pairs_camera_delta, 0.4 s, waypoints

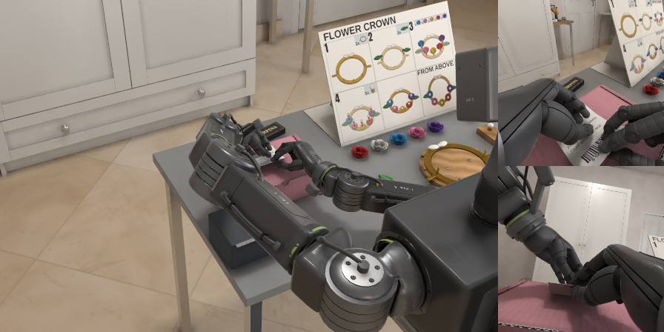R 64 -13 1461, -77 17 62, -10 -98 14, 0, tips 12 34 104, 19 41 105, 6 45 105, -9 36 47, -18 35 42. L 43 -36 1494, 62 57 54, 9 63 -77, 8, tips 12 -29 104, 18 -50 105, 4 -50 105, -10 -50 102, -23 -52 92. Base. Camera 1007, 1 -78 -63

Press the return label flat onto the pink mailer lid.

R: position x=+0 y=+0 z=+0 thumb thumb_x=+2 thumb_y=+7 thumb_z=-2 index index_x=-1 index_y=-6 index_z=-3 middle middle_x=+0 middle_y=-2 middle_z=-1 ring ring_x=+0 ring_y=-1 ring_z=+0 little little_x=+0 little_y=+0 little_z=+0 | L: position x=+3 y=+6 z=+4 grip=-1 thumb thumb_x=+0 thumb_y=-1 thumb_z=+0 index index_x=+0 index_y=+1 index_z=+0 middle middle_x=+0 middle_y=+0 middle_z=+0 ring ring_x=+0 ring_y=+0 ring_z=+0 little little_x=+0 little_y=+0 little_z=+0 | base forward=+0 left=+0 turn_left=+0.0
